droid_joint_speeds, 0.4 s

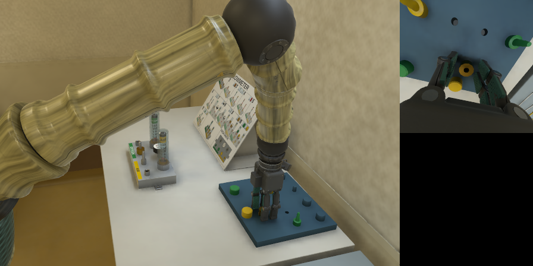R joints 129 36 10 100 -53 -40 56, 731 -430 42, 0 0 -100, -54 -84 0, 47. Torso joints 691. Base. Camera -102 -822 743, 71 54 -45, 62 -78 3

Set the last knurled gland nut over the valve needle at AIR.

[0.00, 0.00, 0.00, 0.00, 0.00, 0.00, 0.00, 0.81, 0.000, 0.000, 0.000, 0.000]
